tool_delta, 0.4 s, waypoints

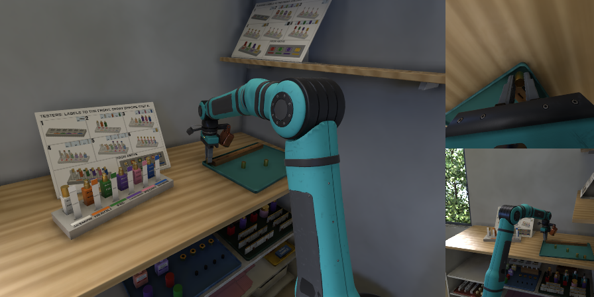R -41 453 961, 0 100 0, -38 0 92, 19. Camera 488, 2 38 92, 100 -5 0

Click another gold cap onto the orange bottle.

R517493406500500498481
